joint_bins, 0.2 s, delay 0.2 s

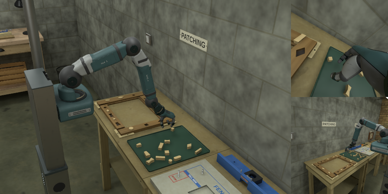R joints 8 62 105 -25 11, 608 -58 68, 4 12 -99, 95 -30 0, 26, tips 15 18 124, 15 74 126, 7 44 74. Torso joints 862. Base. Camera -255 -1377 1073, 42 78 -46, 88 -47 0

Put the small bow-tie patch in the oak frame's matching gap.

140 127 135 123 127 68 128 128 128 128 128 128 128 128 128 128 128 128 128
